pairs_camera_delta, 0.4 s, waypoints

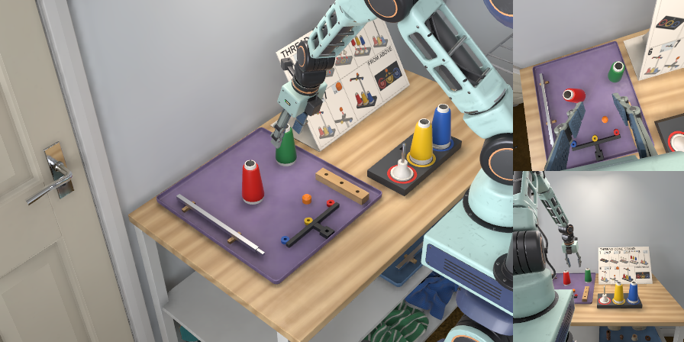R 77 -94 1795, -18 55 82, 72 -49 49, 64. Base. Camera 1287, -7 -76 -65

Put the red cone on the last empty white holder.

position x=-96 y=+38 z=+5 rotation rx=-1.0 ry=-7.8 rz=-6.9 | base forward=+0 left=+0 turn_left=+0.0
